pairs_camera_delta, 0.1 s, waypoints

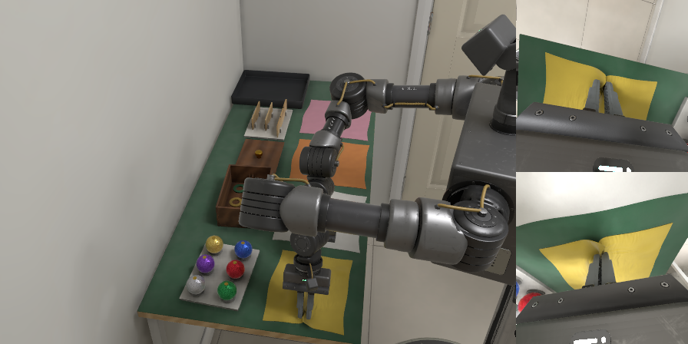R 151 243 1489, -3 94 34, 98 10 -18, 2. L 116 350 1351, -3 94 34, -98 -10 19, 10. Base. Camera 1120, -4 -79 -61

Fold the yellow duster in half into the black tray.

R: position x=+1 y=+0 z=+1 rotation rx=-0.2 ry=+0.1 rz=-0.2 grip=-2 | L: position x=-1 y=-1 z=-1 rotation rx=+0.1 ry=-0.6 rz=+0.1 grip=-4
